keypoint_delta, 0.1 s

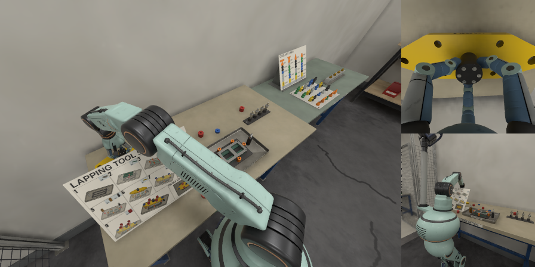R -410 647 411, 0 100 1, -100 0 -1, 29, tips 0 -21 146, 20 12 146, -19 11 146. Base. Camera 694, 0 77 64, 100 0 0

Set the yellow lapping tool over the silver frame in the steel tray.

R500486499485500501514500501t500530482i465479473m535480473 B500500500
